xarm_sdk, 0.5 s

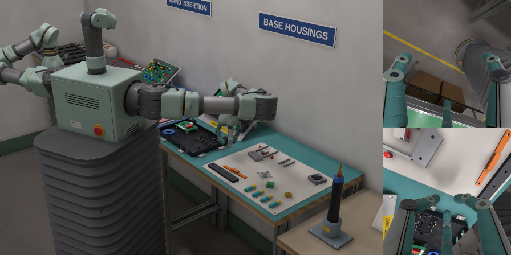R 417 -324 852, -1 1 -100, -86 50 1, 32, tips 0 -24 146, 21 12 146, -21 12 146. L 219 421 1041, 0 0 -100, 56 -83 0, 142, tips 0 82 147, 71 -41 147, -71 -41 147. Base. Camera -1076 -988 1711, 78 44 -44, 48 -88 -2
right.set_servo_cartesian([416.7, -324.0, 851.8, 179.3, 0.0, -120.2])
right.set_gripper_position(194)
right.move_thumb(0.0, -24.5, 146.3)
right.move_index(20.8, 12.0, 146.3)
right.move_middle(-21.1, 11.9, 146.3)
left.set_servo_cartesian([219.3, 420.8, 1040.9, 179.9, 0.0, 34.2])
left.set_gripper_position(850)
left.move_thumb(0.0, 82.0, 146.6)
left.move_index(71.1, -41.0, 146.5)
left.move_middle(-71.1, -41.0, 146.5)
base.move(0.0, 0.0, 0.0)

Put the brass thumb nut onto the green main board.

right.set_servo_cartesian([351.9, -444.6, 851.5, 179.5, -0.1, -124.0])
right.move_thumb(0.0, -24.3, 146.1)
right.move_index(20.9, 12.0, 146.2)
right.move_middle(-21.3, 11.8, 146.2)
left.set_servo_cartesian([219.3, 420.5, 1041.1, 179.9, 0.0, 34.2])
base.move(0.0, 0.1, 0.0)
